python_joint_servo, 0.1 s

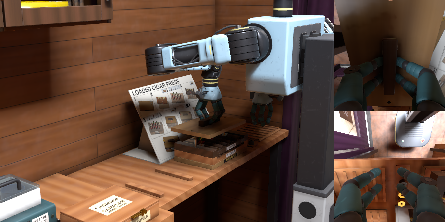R joints 77 93 -118 144 55 -66 -32, 243 -298 91, 0 0 -100, 1 100 0, 31, tips 19 -24 131, 19 23 131, -19 23 131, -19 -23 131. L joints 78 13 -98 108 -104 84 95, 334 -30 144, -1 1 -100, 100 -1 -1, 17, tips 19 17 128, 19 -16 128, -19 -16 128, -19 17 129. Torso joints 863. Base. Camera -542 1418 617, 58 -78 -25, -80 -60 -1
right.servo_j([1.339, 1.630, -2.062, 2.505, 0.958, -1.159, -0.553])
right.gripper.move(0.031)
right.move_thumb(0.019, -0.024, 0.131)
right.move_index(0.019, 0.023, 0.131)
right.move_middle(-0.019, 0.023, 0.131)
right.move_ring(-0.019, -0.023, 0.131)
left.servo_j([1.369, 0.232, -1.711, 1.880, -1.809, 1.465, 1.661])
left.gripper.move(0.017)
left.move_thumb(0.019, 0.017, 0.128)
left.move_index(0.019, -0.016, 0.128)
left.move_middle(-0.019, -0.016, 0.128)
left.move_ring(-0.019, 0.017, 0.129)
torso.move(0.863)
base.move(0.000, 0.000, 0.000)

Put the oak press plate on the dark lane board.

right.servo_j([1.339, 1.628, -2.062, 2.506, 0.957, -1.159, -0.550])
right.move_index(0.019, 0.024, 0.131)
right.move_ring(-0.019, -0.024, 0.131)
left.servo_j([1.357, 0.160, -1.708, 1.815, -1.817, 1.458, 1.671])
left.gripper.move(0.002)
left.move_thumb(0.019, -0.005, 0.118)
left.move_index(0.019, 0.019, 0.106)
left.move_middle(-0.019, 0.019, 0.105)
left.move_ring(-0.019, -0.019, 0.105)
